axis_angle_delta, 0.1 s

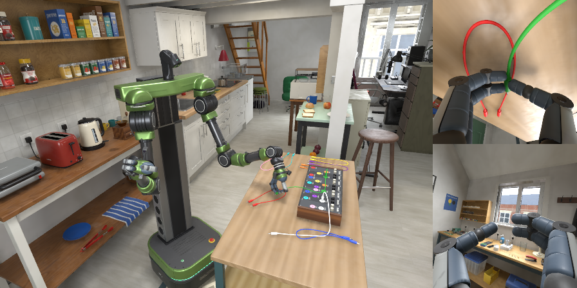R 502 -467 451, 69 -52 51, -68 -70 22, 21, tips 0 -19 129, 12 18 131, -12 18 131. L 616 265 28, 1 -15 -99, 97 -25 4, 2, tips 0 14 125, 12 -5 130, -12 -5 131. Base. Camera 1325 -802 877, -69 61 -39, 68 74 -5

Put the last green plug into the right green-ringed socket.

right position: 0.0 0.0 0.0; rotation: -0.21 0.97 0.08 0.1; gripper: 2.1; thumb: 0.0 -0.1 0.0; index: 0.0 0.0 0.0; middle: 0.0 0.0 0.0
left position: 0.0 0.0 1.4; gripper: 0.0; thumb: 0.0 -1.7 -1.2; index: 0.0 1.6 -1.2; middle: 0.0 1.8 -1.3
base: 0.0 0.0 0.0
